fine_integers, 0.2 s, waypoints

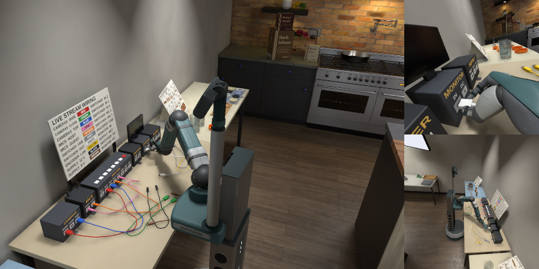R 626 -418 902, 82 5 -57, 5 -100 -1, 6, tips 15 32 123, 16 62 125, 6 45 63. Base. Camera -418 1168 2043, 34 -81 -48, -91 -40 3
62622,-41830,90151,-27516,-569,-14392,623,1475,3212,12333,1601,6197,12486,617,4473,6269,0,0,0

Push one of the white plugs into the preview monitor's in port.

63144,-41674,90177,-27192,87,-14116,0,1874,5542,11490,1952,3845,11531,612,4482,6272,7,0,5
